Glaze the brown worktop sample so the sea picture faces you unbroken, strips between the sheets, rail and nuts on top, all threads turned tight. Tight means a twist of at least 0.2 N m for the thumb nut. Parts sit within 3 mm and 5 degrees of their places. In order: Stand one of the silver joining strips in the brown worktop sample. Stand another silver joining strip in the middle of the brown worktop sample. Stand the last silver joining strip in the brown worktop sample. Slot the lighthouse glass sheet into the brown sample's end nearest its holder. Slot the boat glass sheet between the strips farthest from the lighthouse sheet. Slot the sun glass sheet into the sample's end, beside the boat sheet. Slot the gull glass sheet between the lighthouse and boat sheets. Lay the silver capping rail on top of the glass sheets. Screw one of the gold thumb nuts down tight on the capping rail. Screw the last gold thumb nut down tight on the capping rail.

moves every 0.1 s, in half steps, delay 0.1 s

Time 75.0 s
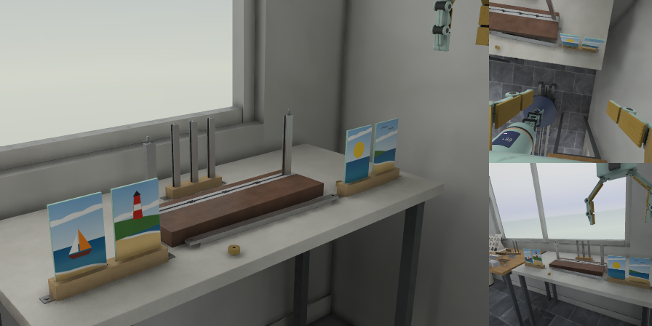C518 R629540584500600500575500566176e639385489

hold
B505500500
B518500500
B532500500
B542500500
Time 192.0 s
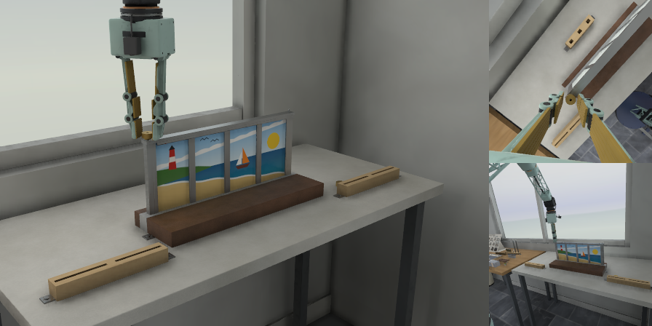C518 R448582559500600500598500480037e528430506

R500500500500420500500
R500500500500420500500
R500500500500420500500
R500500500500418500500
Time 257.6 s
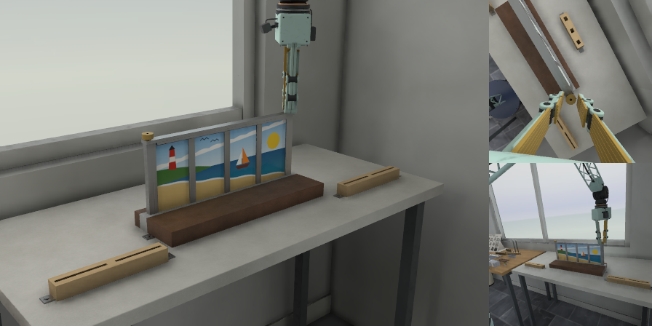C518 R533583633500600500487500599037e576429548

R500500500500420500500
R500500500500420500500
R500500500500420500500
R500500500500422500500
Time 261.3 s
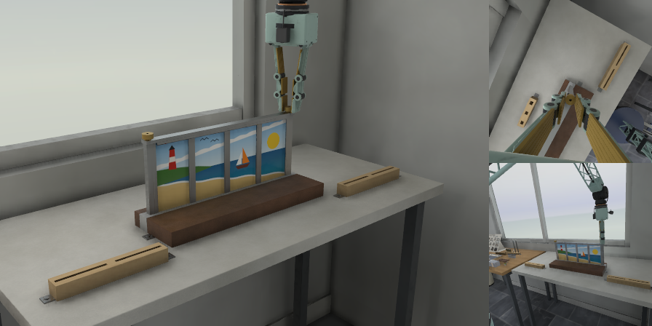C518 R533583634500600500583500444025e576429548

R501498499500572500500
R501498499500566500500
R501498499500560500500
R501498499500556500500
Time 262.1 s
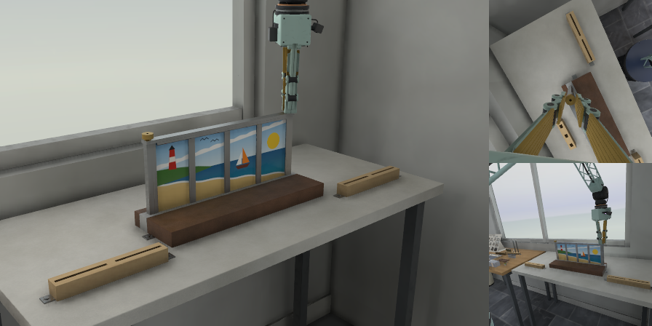C518 R533583633500600500507500400025e576429548

R500496500499538501500
R500496500499536501500
R500494500500532500500
hold
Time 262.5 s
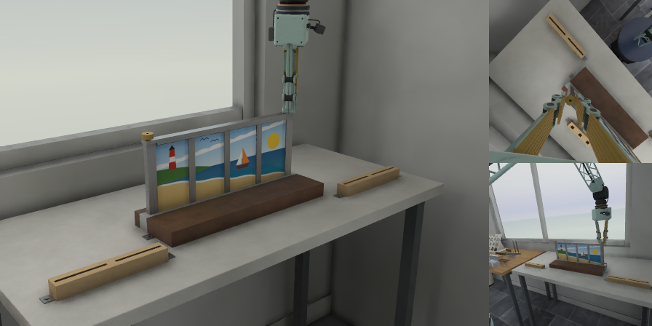C518 R533583633500600500479500402025e576429549

R499494499500506500500
hold
hold
R500494500500502500514
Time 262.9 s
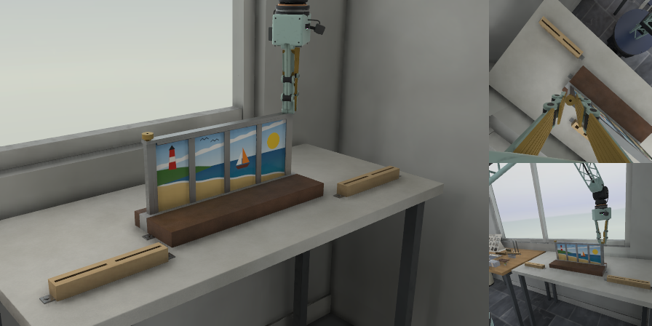C518 R533583633500600500472500404025e576429548

hold
hold
hold
R500504500
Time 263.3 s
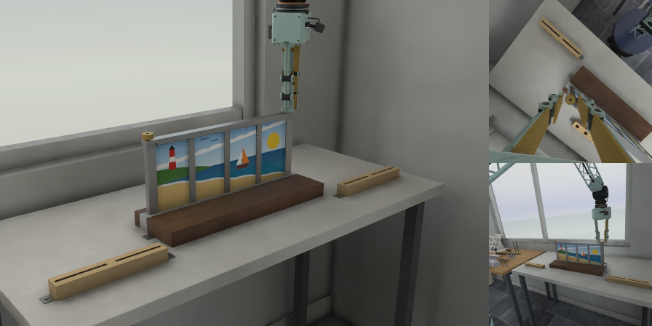C518 R533582633500600500471500404039e576429548

hold
R500494500
R500482500
R500460500
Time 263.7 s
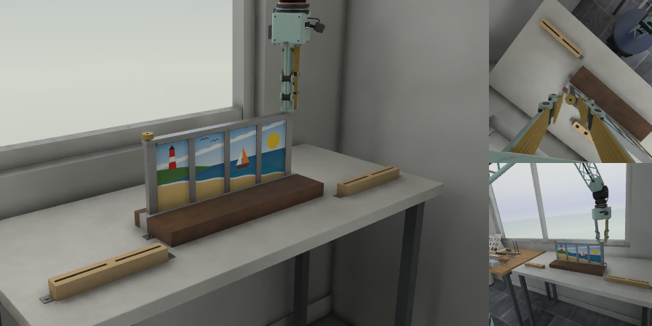C518 R533582633500600500471500404039e576429548

R500440500
R504420496
R512406487
R528410469
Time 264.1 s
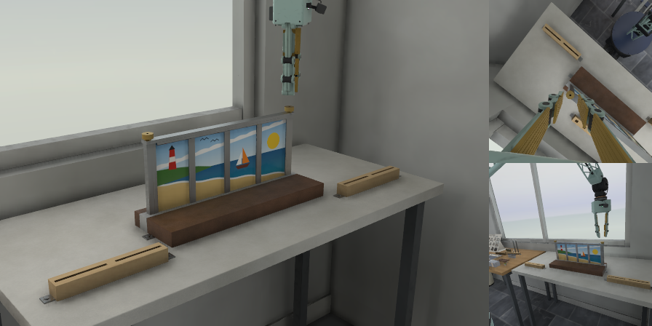C518 R534568633500600500471500404039e579423543

R547428448
R559452432
R563466427
R557476436
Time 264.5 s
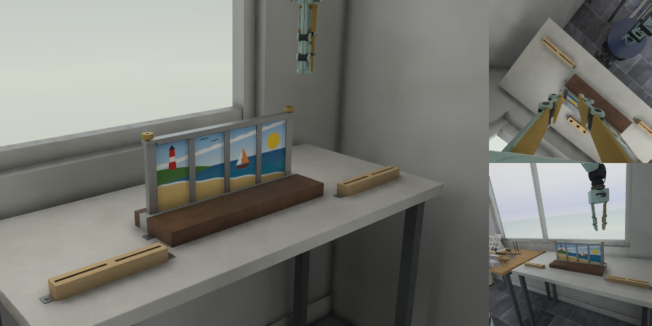C518 R544554621499600502471501404039e587409531

R545484449
R529490467
R516496482
R507500493
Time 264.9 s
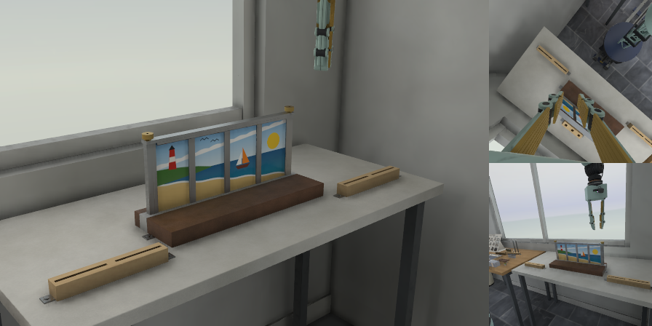C518 R552550612499600501471501404039e594400522

hold
hold
hold
hold
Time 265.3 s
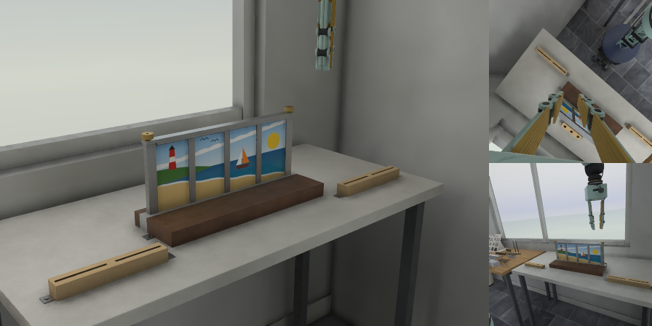C518 R553550611500600500471500404039e594400522

hold
hold
hold
hold
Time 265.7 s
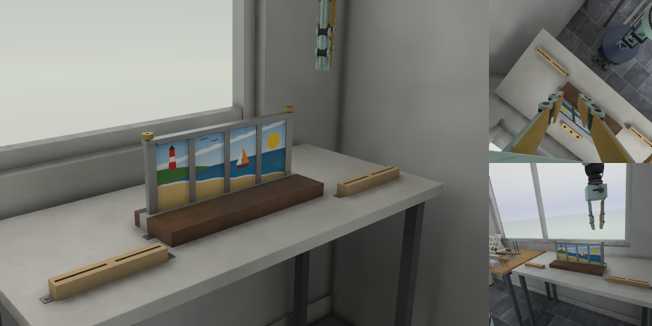C518 R553550611500600500471500404039e593400522

hold
hold
hold
hold
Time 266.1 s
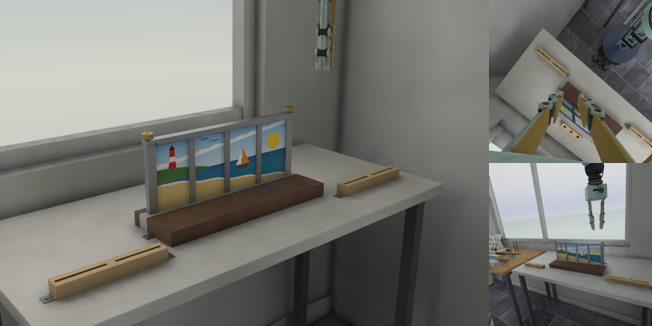C518 R553550611500600500471500404039e593400522

done
